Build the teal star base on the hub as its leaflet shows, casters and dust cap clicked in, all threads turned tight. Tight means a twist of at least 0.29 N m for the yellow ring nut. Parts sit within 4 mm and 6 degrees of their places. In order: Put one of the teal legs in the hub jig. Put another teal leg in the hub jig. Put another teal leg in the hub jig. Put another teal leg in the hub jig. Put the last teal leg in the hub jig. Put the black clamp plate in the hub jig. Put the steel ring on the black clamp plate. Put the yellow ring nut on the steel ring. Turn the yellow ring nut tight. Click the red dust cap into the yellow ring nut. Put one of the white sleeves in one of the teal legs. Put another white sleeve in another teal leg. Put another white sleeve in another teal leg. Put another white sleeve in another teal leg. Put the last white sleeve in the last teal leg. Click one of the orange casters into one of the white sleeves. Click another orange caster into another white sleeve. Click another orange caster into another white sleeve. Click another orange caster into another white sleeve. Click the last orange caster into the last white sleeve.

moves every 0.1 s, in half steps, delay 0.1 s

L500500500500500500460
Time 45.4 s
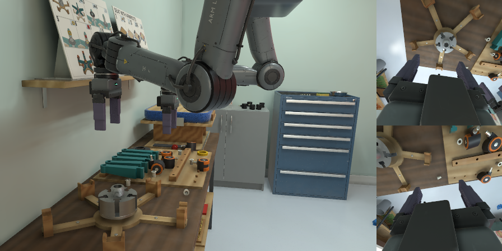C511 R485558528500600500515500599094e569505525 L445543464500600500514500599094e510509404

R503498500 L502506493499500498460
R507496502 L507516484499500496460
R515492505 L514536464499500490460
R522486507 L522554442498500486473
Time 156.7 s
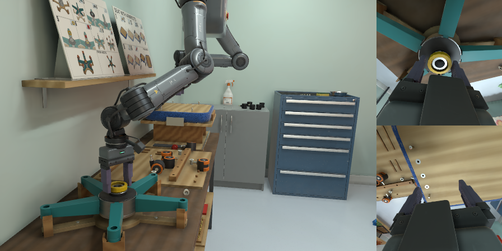C511 R489542709500600500515500599094e572491698 L449593473500600500558500582065e507500519

L500500500500394500500
L499500498500394500500
L497500500500394500500
L500500500499394498500
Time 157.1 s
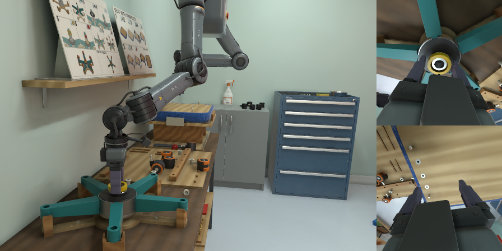C511 R489542709500600500515500599094e572491698 L449593473500600501479499598065e503505530

L500500500499394498500
L500500500498394501500
L499500498498394501500
L499500498499394498500
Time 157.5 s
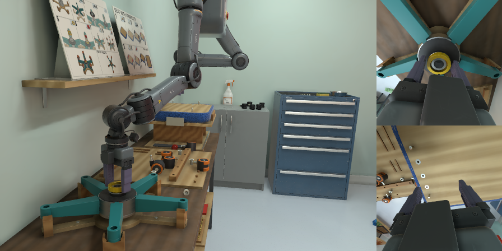C511 R489542709500600500515500599094e572491698 L449593473499600501414499551065e499509541

L499500498499394498500
L500500500500394500500
L500500500500400500500
L500500500500408500500
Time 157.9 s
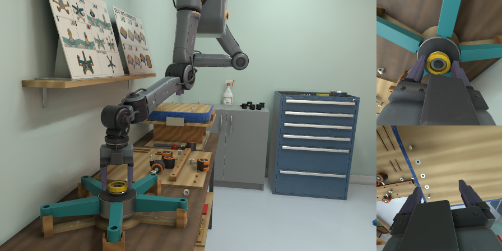C511 R489542709500600500515500599094e572491698 L449593473499600501404500472065e493510547

L502500499499426498500
L502500499499450498500
L500500500500472500493
L500500500500490500500
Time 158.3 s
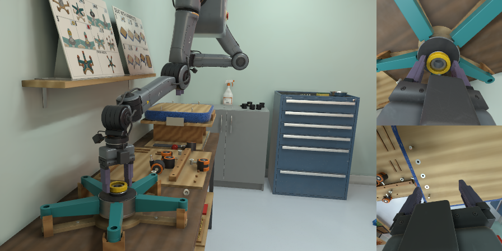C511 R489542709500600500515500599094e572491698 L449593473500600500429500430065e489510549

hold
L500500500500502500493
hold
L497500497500500500493
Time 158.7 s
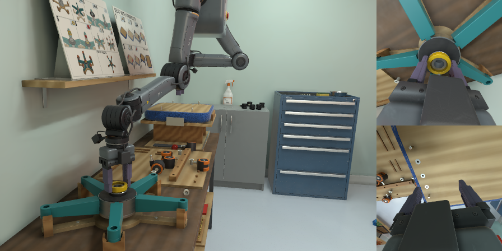C511 R489542709500600500515500599094e572491698 L449593474500600501430500428055e489510549

hold
L499500498498500501493
L499500498498508501500
L499500498500520500500
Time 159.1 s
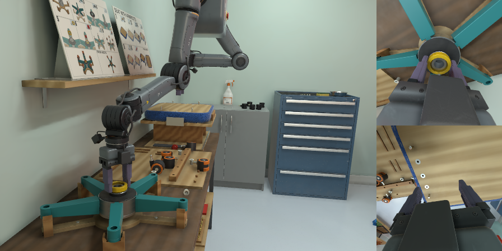C511 R489542709500600500515500599094e572491698 L449593474500600500430500429055e489510549

L497500497500544500500
L497500497498572501500
L499500498498594501500
L499500498500606500500
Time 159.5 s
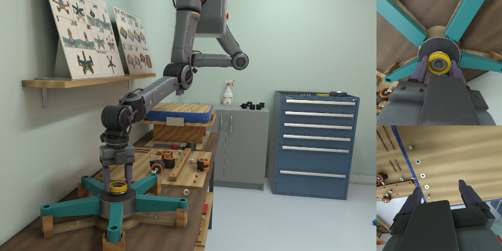C511 R489542709500600500515500599094e572491698 L449593474500600501407500463055e491510548

L499500498498612501500
L499500498498614501500
L499500498500614500500
L499500498500612500500
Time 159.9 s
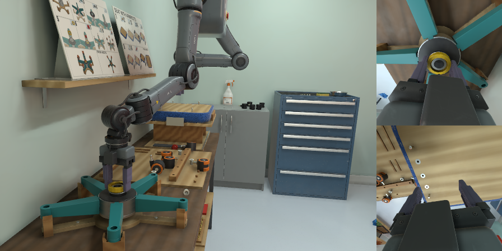C511 R489542709500600500515500599094e572491698 L449593474500600500410500545055e497509544

L499500498500612500500
L499500498500614500500e525484447
L499500498500614500500
L499500498500614500500
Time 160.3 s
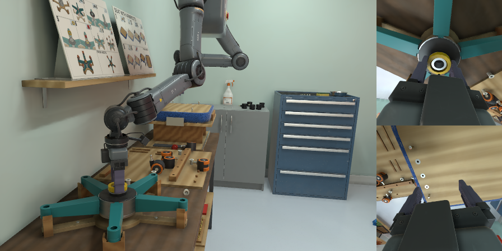C511 R489542709500600500515500599094e572491698 L449593473500600500475500597055e502507535

L499500498500614500500
L499500498500612500500
L499500498500612500500
L499500498500614500500
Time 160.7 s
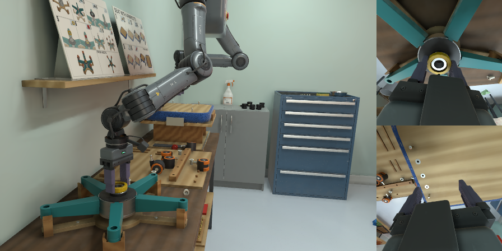C511 R489542709500600500515500599094e572491698 L449593473500600500556500583055e507501522

L499500498500614500500e507466449
L499500498500612500500
L499500498500614500500
L499500498500614500500
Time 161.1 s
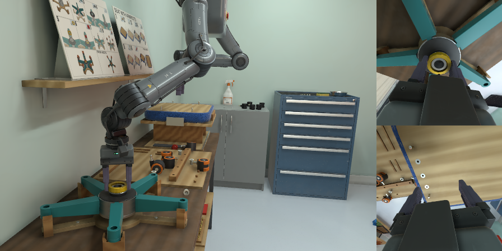C511 R489542709500600500515500599094e572491698 L449593473500600500599500511055e508494510

L499502498500608500500e496468464
L499502498498600501500
L499500498498582501500
L499500498500556500500
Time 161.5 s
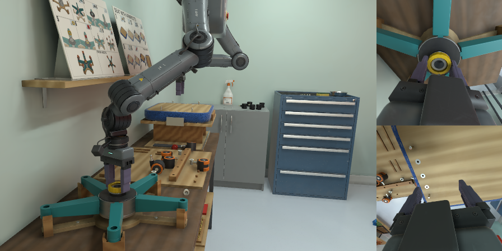C511 R489542709500600500515500599094e572491698 L449593473500600500578500438054e508486501

L499500498500532500500
hold
hold
L499500498500502500511
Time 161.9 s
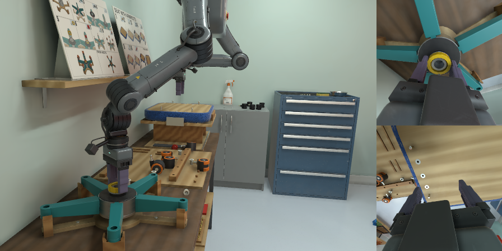C511 R489542709500600500515500599094e572491698 L449593473500600500564500423054e507483499

hold
hold
hold
L501502502500496500500
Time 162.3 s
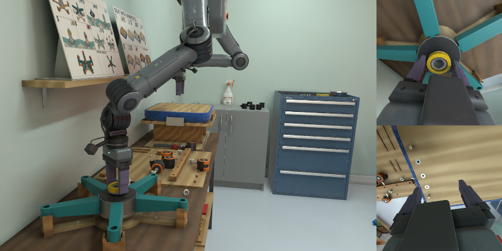C511 R489542709500600500515500599094e572491698 L449593473500600500564500423065e507483498

L501500502500486500500
L501500502500470500500
L500500500500442500500e508522522
L500500500500416500500
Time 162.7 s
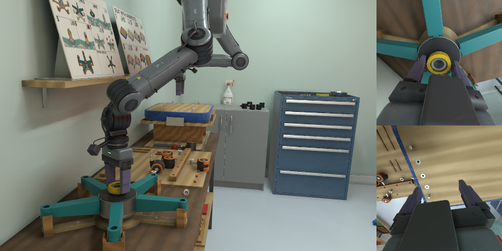C511 R489542709500600500515500599094e572491698 L449593473500600500577500436065e507484499

L498500501500402500500
L499500498500394500500e505536543
L500500500500390500500
L501500502500388500500
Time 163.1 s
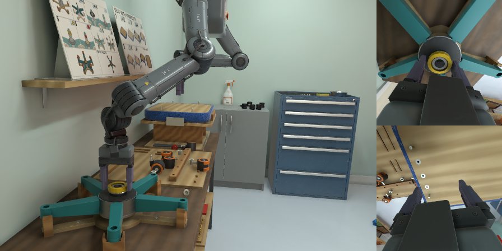C511 R489542709500600500515500599094e572491698 L449593473500600500600500507065e508491507

L500500500499388498500
L500500500499390498500e492536555
L498500501500388500500
L498502501500388500500
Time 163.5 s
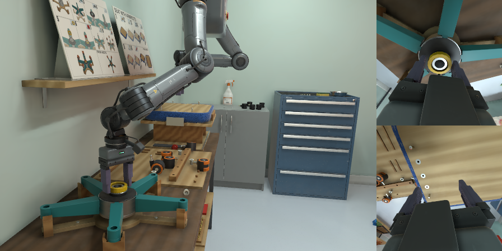C511 R489542709500600500515500599094e572491698 L449593473500600500560500580065e507499518

L499500498500390500500
L500500500500390500500
L500500500499390498500
L500500500499390498500
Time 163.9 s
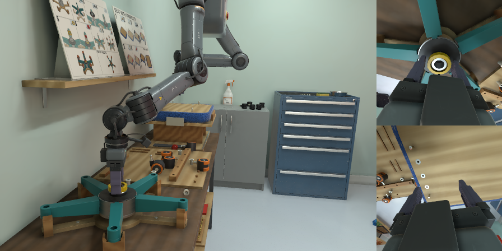C511 R489542709500600500515500599094e572491698 L449593473500600501478499598065e504505530

L499500498498390501500
L499500498498390501500
L500500500499390498500
L499500498499392498500
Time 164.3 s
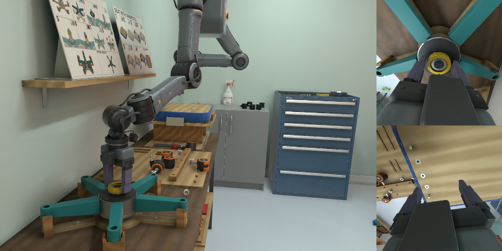C511 R489542709500600500515500599094e572491698 L449593473499600500412499547065e499509541

L499500498500398500500
L500500500500408500500
L500500500500432500500
L502500499499460498493
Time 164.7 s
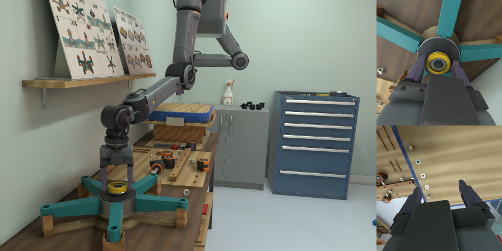C511 R489542709500600500515500599094e572491698 L449593473500600501403500475065e494510547

L502500499499482498500
L500500500
hold
hold
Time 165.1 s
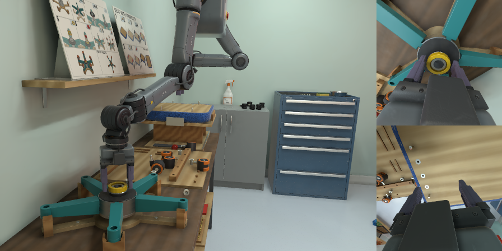C511 R489542709500600500515500599094e572491698 L449593473500600500407500463059e492510548

L500500500500500500493
hold
L499500498498500501493
L499500498498502501500
L499500498498514501493
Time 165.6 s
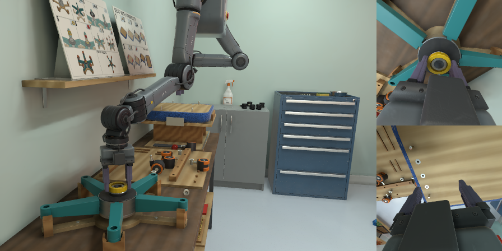C511 R489542709500600500515500599094e572491698 L449593474500600500407500463055e493510548

L499500498498532501500
L499500498500560500500
L499502498500584500500
L499502498500600500500
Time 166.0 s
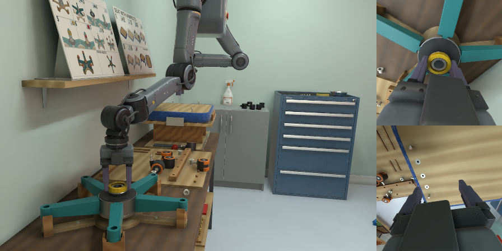C511 R489542709500600500515500599094e572491698 L449593474500600500401500487055e494510546

L499502498500610500500
L499502498500614500500
L499502498500614500500
L499502498500612500500
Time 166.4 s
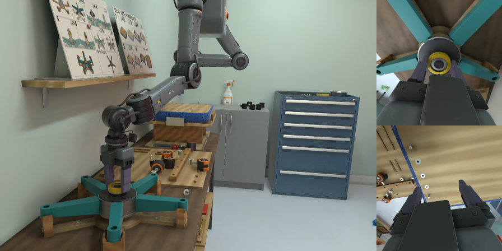C511 R490542709500600500515500599094e572491698 L449593473500600500422500563055e499509540

L499502498500614500500
L499502498500614500500
L499502498500614500500
L499502498500614500500
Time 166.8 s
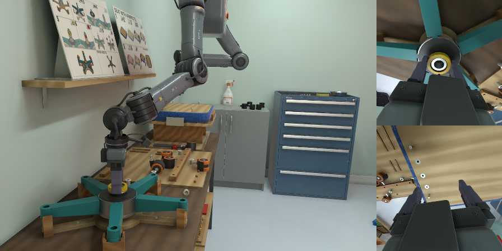C511 R490542709500600500515500599094e572491698 L449593473500600500497500600055e504505530

L499502498500614500500
L499502498500612500500
L499502498500612500500
L499502498499614498500e504466452
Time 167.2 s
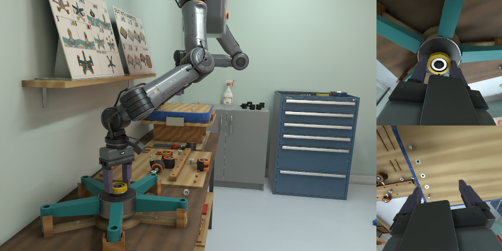C511 R489542709500600500515500599094e572491698 L449593473500600500574500567055e508498516

L499502498499614498500
L499502498500614500500
L499502498500612500500e495466460
L499502498500606500500
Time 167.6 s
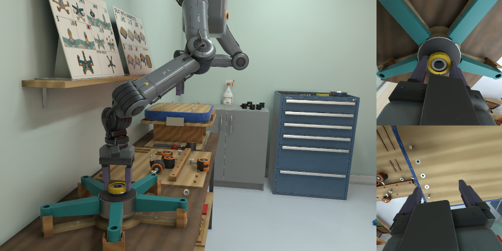C511 R489542709500600500515500599094e572491698 L449593473500600500599500487055e508490506

L500500500500596500500
L501500502500574500500
L501500502500550500500
L501500502500528500500
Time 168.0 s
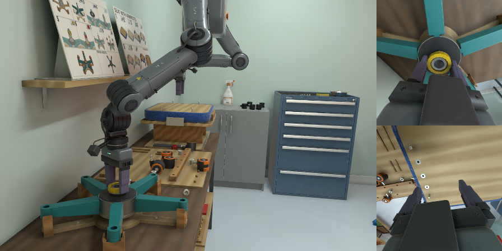C511 R489542709500600500515500599094e572491698 L449594473500600500571500429057e507484499

hold
hold
L500500500500504500510
hold
hold
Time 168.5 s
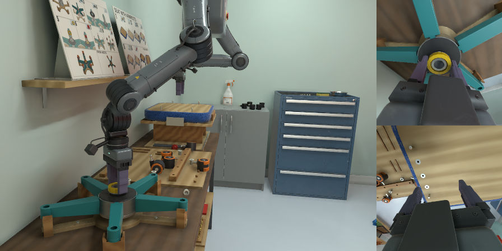C511 R489542709500600500515500599094e572491698 L449594473500600500562500422055e506483498

hold
hold
hold
hold
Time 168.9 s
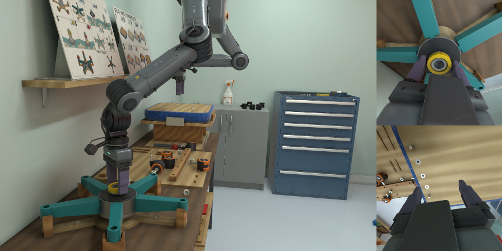C511 R489542709500600500515500599094e572491698 L449594473500600500561500421065e506483498

hold
L500478500
L500456500e521486490
L500448497
L500454500
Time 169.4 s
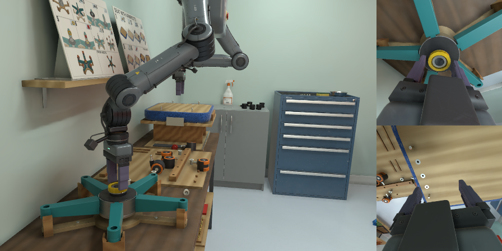C511 R489542709500600500515500599094e572491698 L449589473500600500561500421065e509481497

L500472500
hold
hold
hold
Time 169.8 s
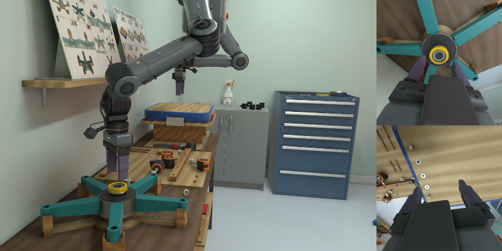C511 R489542709500600500515500599094e572491698 L449582473500600500561500421065e511478495

B499499500
B494492500
L501500502 B485480500
B477470500
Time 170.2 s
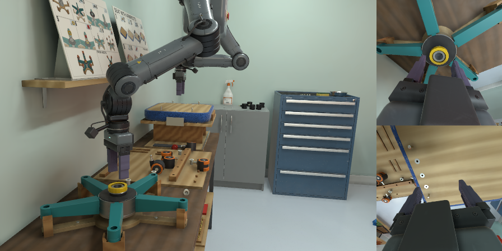C511 R491542710500600500515500599094e573491699 L451582474500600500561500421065e512478496

B475466500
B478470500
B486481500
hold
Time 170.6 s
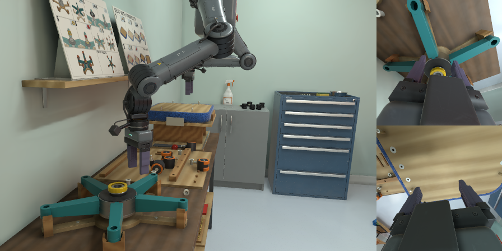C511 R504542723500600500515500599094e585491711 L464583488500600500561500421065e524478508

hold
hold
hold
hold
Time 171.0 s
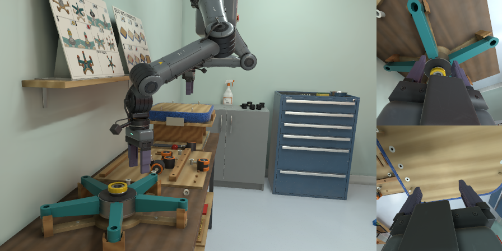C511 R504542723500600500515500599094e586491713 L464582487500600500561500421065e526478509

hold
hold
hold
L497492515500498500483
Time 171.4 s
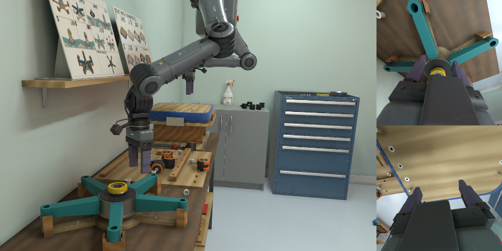C511 R504542723500600500515500599094e586491713 L464582487500600500561500421065e526478509

L496486535500496500500
L496486569502492499500
L495486599503488497500
L492490617503486497500e515534532
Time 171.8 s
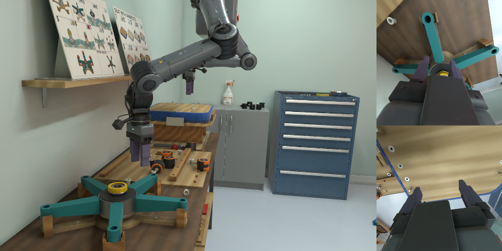C511 R504542723500600500515500599094e586491713 L463579499500600500565500424048e528479511

L493496624502486499500e511540541
L499500628502484499500
L502502625503484497500e494524524
L503504624503484497500e487522519
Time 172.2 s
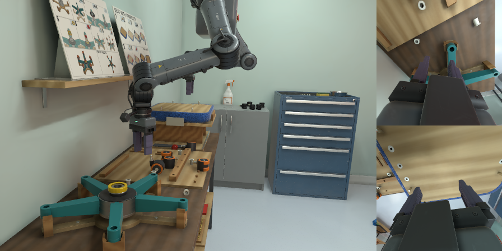C511 R504542723500600500515500599094e586491713 L461578526501600502574500432048e531487518

L503506624503484497500e482520518
L507508628503484497500e483528530
L509510624503486497500e491538548
L512512624503486497500e497544561
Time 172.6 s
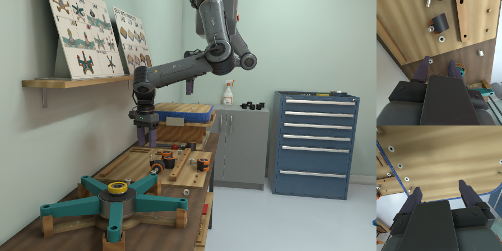C511 R504542723500600500515500599094e586491713 L462580554503600504581500441048e528492524

L514514625503484497500e499544567
L514516625502484499500e503540568
L516516623503484500500e505532567
L519518623504484499500e504526560
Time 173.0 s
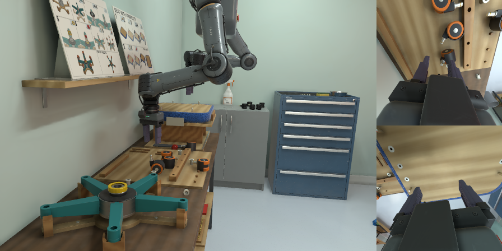C511 R504542723500600500515500599094e586491713 L464583582503600506587500451048e527502538

L520520622504484499500e499520551
L520520622502486499500
L525522621502486499500
L525524621503484500500
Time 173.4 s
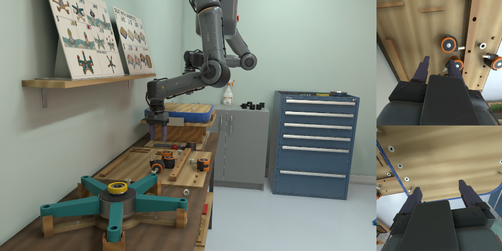C511 R504542723500600500515500599094e586491713 L468588610504600508593499462048e526507550

L528526618503484500500
L529528617504484499500
L531528619504486499500
L534530616503486500500
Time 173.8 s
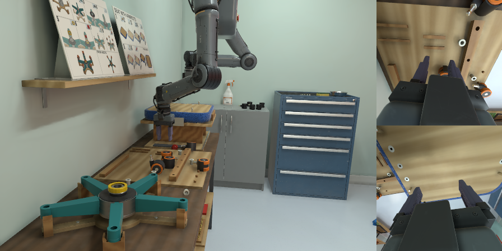C511 R504542723500600500515500599094e586491713 L474594636504599510596499474048e519510559

L535532615504484502500
L536534609503486500500
L534534598503488500500
L524528571503490500500
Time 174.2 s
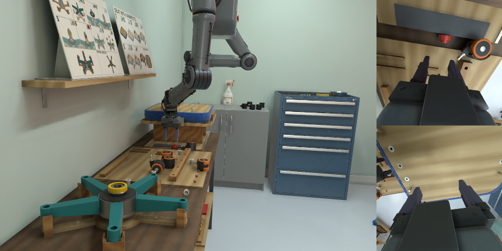C511 R504542723500600500515500599094e586491713 L481601661502599512599500484048e511511575

L517520541
L507510515
L503502503
hold
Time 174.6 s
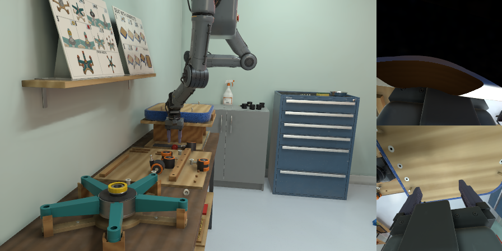C511 R504542723500600500515500599094e586491713 L484605669502599513599500487048e509511585

hold
L501510502500496500500
L500520503500492500500
L500530506500492500500
L500538506500494500500
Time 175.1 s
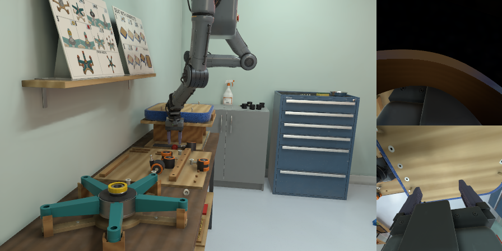C511 R504542723500600500515500599094e586491713 L484607670501599513600500490048e509511586

L501534504500496500500
L500524503
L501516502
L501516502498498501460
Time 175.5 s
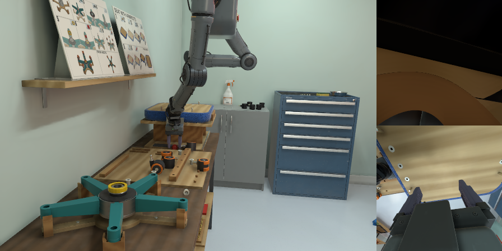C511 R504542723500600500515500599094e586491713 L484613670502599513600499493049e508510591

L500514500498498504460
L500514500498498504460
hold
L494514502498498504460
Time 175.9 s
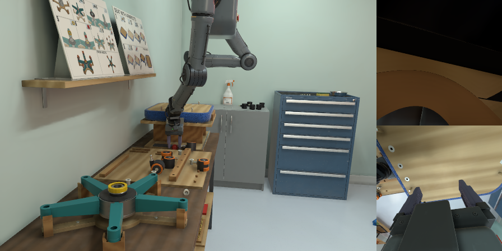C511 R504542723500600500515500599094e586491713 L485613670503599513600498493042e508510591

L486514502500498506490
L490514501500498506490
L492514499500496506490
hold
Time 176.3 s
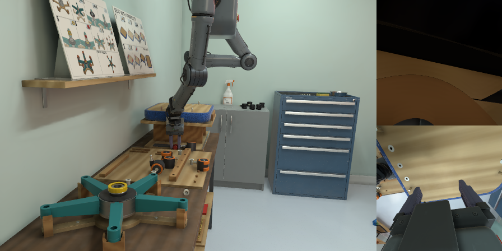C511 R504542723500600500515500599094e586491713 L485613671503599514600498492032e508510591

hold
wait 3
L494508500498498504500
L499500498498500504500
L500498494498506504500
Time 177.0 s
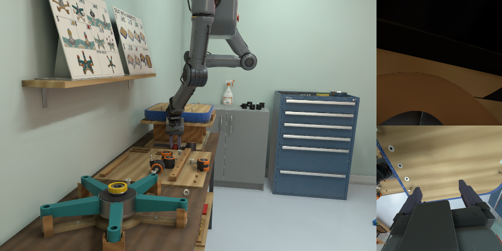C511 R504542723500600500515500599094e586491713 L485613671502599514600498493032e508510591

L501498492498512501510
L499500493500510500500
hold
hold
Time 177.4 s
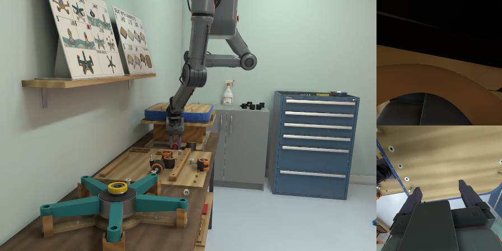C511 R504542723500600500515500599094e586491713 L485613669502599513599500487032e507510589

hold
hold
hold
hold
